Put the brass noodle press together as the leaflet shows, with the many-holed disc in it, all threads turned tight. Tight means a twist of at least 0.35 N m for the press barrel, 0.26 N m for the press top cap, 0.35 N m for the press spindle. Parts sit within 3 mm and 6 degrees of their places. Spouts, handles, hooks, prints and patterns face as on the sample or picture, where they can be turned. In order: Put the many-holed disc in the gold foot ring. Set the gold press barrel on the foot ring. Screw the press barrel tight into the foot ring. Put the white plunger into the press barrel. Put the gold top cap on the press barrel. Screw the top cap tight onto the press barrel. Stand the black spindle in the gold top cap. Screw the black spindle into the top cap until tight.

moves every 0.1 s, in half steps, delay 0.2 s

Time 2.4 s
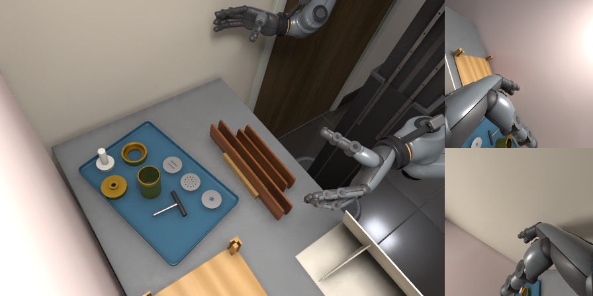C555 R525635443435496424424502565096t517487622i529606624m506607625r482607621e613579514 L559619328402494517519464591096t517513622i529394624m506393625r482393621e694597331

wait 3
Rr501490501
Rr504458495
Rr505437468
Rr503450449
Rr501479455
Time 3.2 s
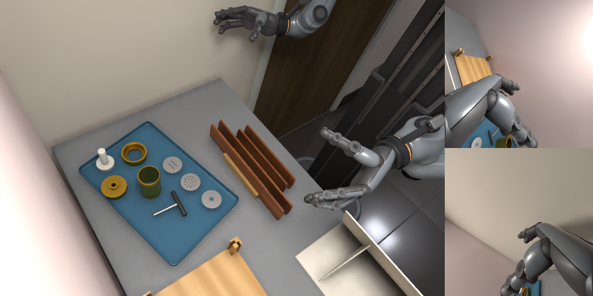C555 R525635443435496424424502565096t517487622i529606624m506607625r486561613e613579514 L559619328402494517519464591096t517513622i529394624m506393625r482393621e694597331

hold
Rr500500493
hold
R498500498r500500499
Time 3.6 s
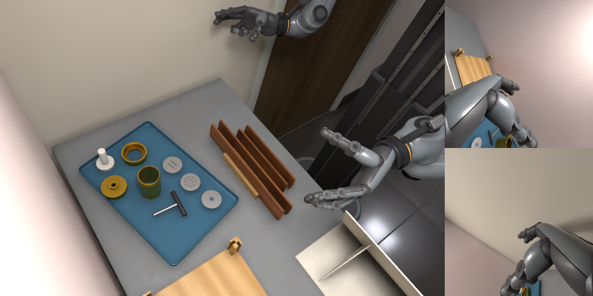C555 R525635443435496424424502565096t517487622i529606624m506607625r487540568e613579514 L559619328402494517519464591096t517513622i529394624m506393625r482393621e694597331

R497500487502496500500
R495502468504490499500
R491504449506482499500e490516491
R490504428510474500500e487522485
R490502409514468503500e481526483
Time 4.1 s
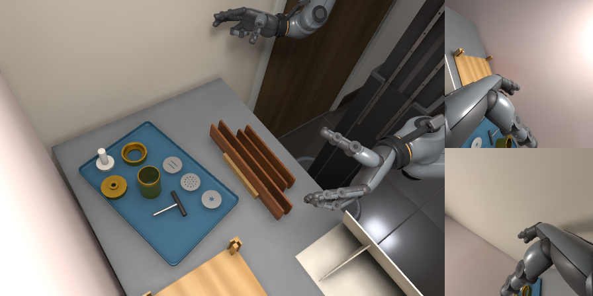C555 R524636440438497422422502562096t517487622i529606623m506607625r487540567e611580513 L559619328402494517519464591096t517513622i529394624m506393625r482393621e694597330

R492502391518462504500e474532480
R497502378521456507500e469536474
R503498369526452510500e464536471
R511496363529448515500e459536466
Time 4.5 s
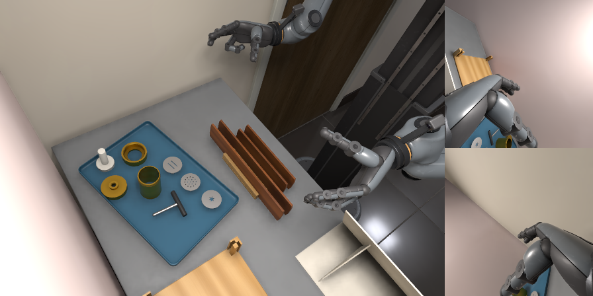C555 R523637420457504410410495543096t517487622i529606623m506607625r487540567e607586509 L559619328402493517519464591096t517513622i529394624m506393625r482393621e694597330

R519494363532442520500e454538461
R527496367535440525500e451536456
R533494374536440529500e450536451
R539494386539438534500e446532449
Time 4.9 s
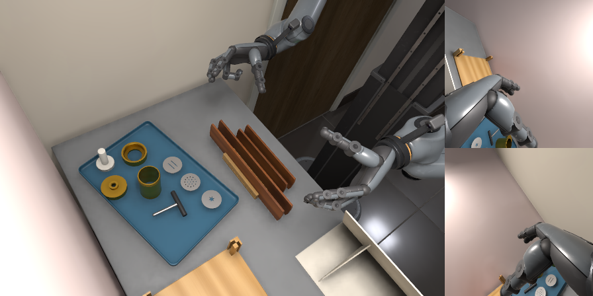C555 R527637386498525403403477497096t517487622i529606623m506607625r487540567e596596499 L559619328402494517519464591096t517513622i529394624m506393625r482393621e694597331

R537496400540438538500e445528446
R536496414540440540500e444524442
R530498433542442542500e444520440
R522496448541444544500e444514440
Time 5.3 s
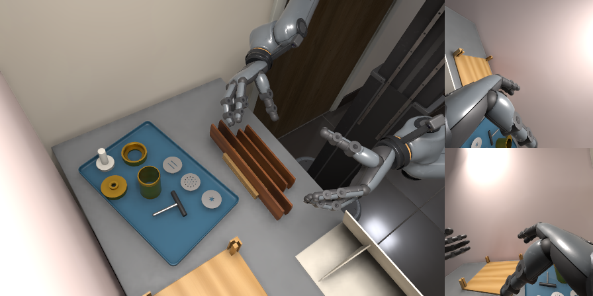C555 R535637365526551418420464452096t517487622i529606623m506607625r487540567e587602490 L559619328402494517519464591096t517513622i529394624m506393625r482393621e694597331

R515494460539448544500e446510440
R506492473538452542500e450506441
R498488483534456539500e455502445
R494484492533460536500e459496447
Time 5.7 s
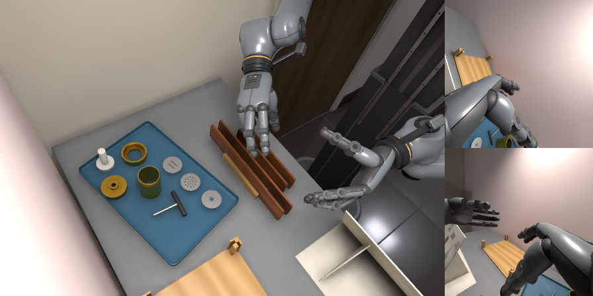C555 R540637353530584456466466412096t517487622i529606623m506607625r487540567e572605474 L559619328402494517519464591096t517513622i529394624m506393625r482393621e694597331

R490484500531466534500e464494453
R487482501526470529500e469494458
R487482503523476524500e474494463
R487482505520482521500e478494470
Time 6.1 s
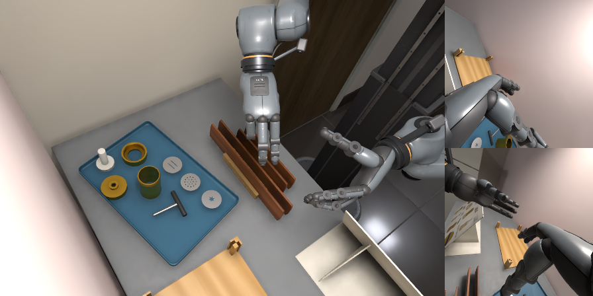C555 R538634353514598484499484401096t517487622i529606623m506607625r487540567e564604463 L559619328402494517519464591096t517513622i529394624m506393625r482393621e694597331

R489484504515486516500e483494478
R493490503510490510500e489496485
R497494503e494498490
R500498502502498500500
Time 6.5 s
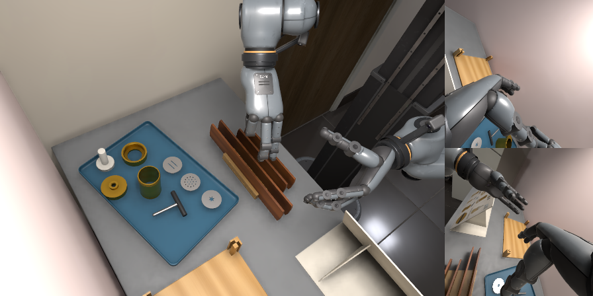C555 R535631354501600499514498401096t517487622i529606623m506607625r487540567e560603458 L559619328402493517519464591096t517513622i529394624m506393625r482393621e694597331

hold
hold
hold
L498498502
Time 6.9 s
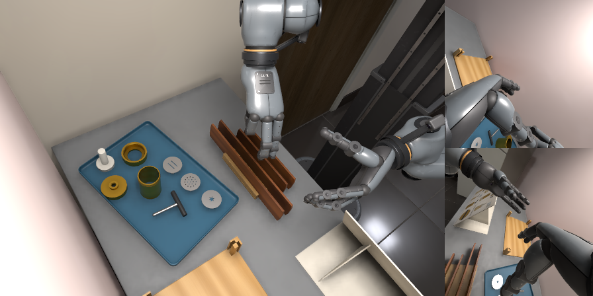C555 R535631354500600500515500401096t517487622i529606623m506607625r487540567e560603458 L559619328402494517519464591096t517513622i529394624m506393625r482393621e694597330

L492494506502502502500e492498492
L485488513502506502500e484496482
L478486517501508504500e475494474
L470482522503508505500e466490468
L465480527503510505500e461486462
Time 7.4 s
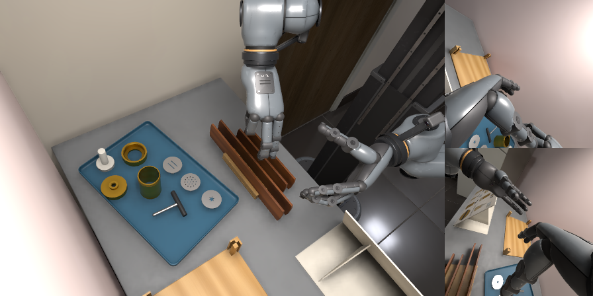C555 R535631354500600500515500401096t517487622i529606623m506607625r487540567e560603458 L556617330402492520522464591096t517513622i529394623m506393625r482393621e692597329

L465476529503514505500e457482457
R500500500 L465476529503514505500e452476452
L465474529501514504500e446468449
L466476525500514502500e442460448
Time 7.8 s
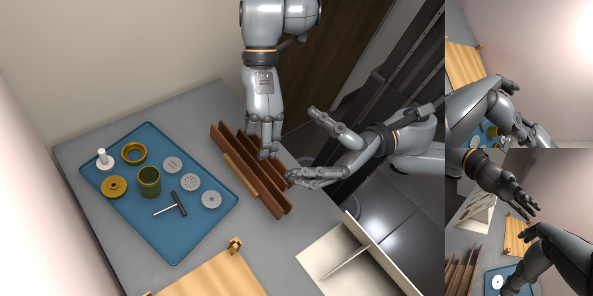C555 R535631354500600500515500401096t517487622i529606623m506607625r487540567e560603458 L548612337405487529532463587096t517513622i529394623m506393625r482393621e681593318

L466478521498514500500e441452445
L470480514498512500500e438444447
L475484509495512497500e439436451
L479494510491512494500e440432457
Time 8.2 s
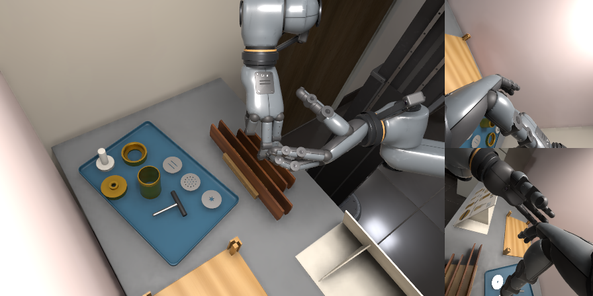C555 R535631354500600500515500401096t517487622i529606623m506607625r487540567e560603458 L542608341408486537540464584096t517513622i529394623m506393625r482393621e671586309

L488504509488510491500e441430464
L493512505485510486500e444426469
L499518494481508483500e449422474
L504522482477506484500e454422479
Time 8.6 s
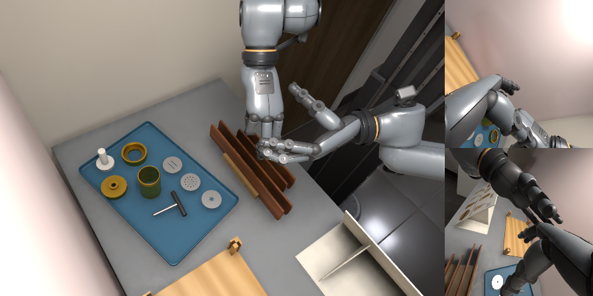C555 R535631354500600500515500401096t517487622i529606623m506607625r487540567e560603458 L538607343411494545545468583096t517513622i529394623m506393625r482393621e658571300

L509524469473504484500e458422484
L512520456473500484500e463424490
L515512446475498484500e471424493
L514506440476496486500e476426497
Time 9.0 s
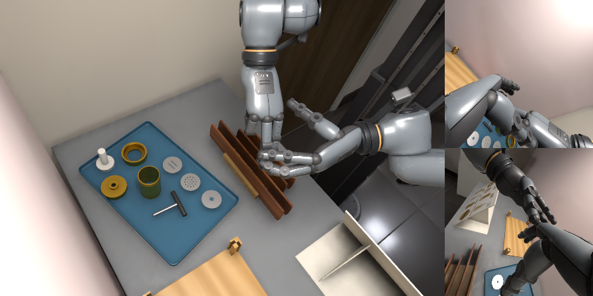C555 R535631354500600500515500401096t517487622i529606623m506607625r487540567e560603458 L540613337413515547544479587096t517513622i529394623m506393625r482393621e646550295

L513500435476494488500e482436500
L512496437478494491500e487442501
L512492441481494494500e491450502
R500500500 L510490447485492494500e491456504
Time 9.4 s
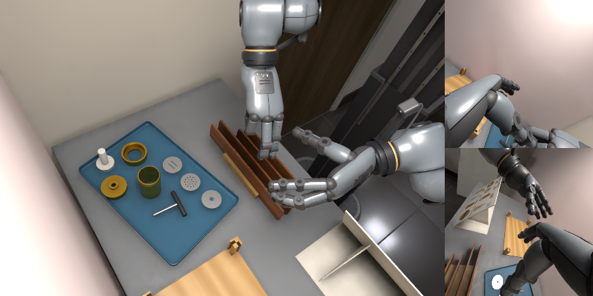C555 R535630354500600500515500401096t517487622i529606623m506607625r487540567e560603458 L543614322413531540539491592096t517513622i529394623m506393625r482393621e642536294

L509490459487494495500e493466504
L507492471490496498500e495474503
L504496482494496499500
hold
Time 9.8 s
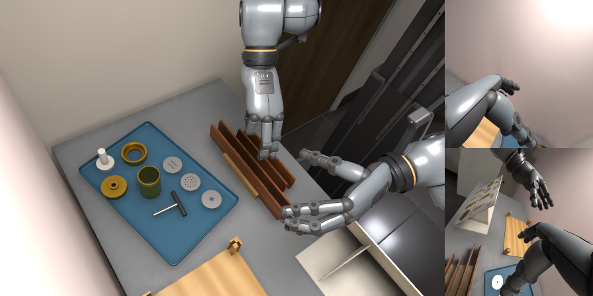C555 R535630354500600500515500401096t517487622i529606623m506607625r487540567e560603458 L545613313413537533535499594096t517513622i529394623m506393625r482393621e641529295

hold
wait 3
Lr500501500
Lr502518501
Lr504547491
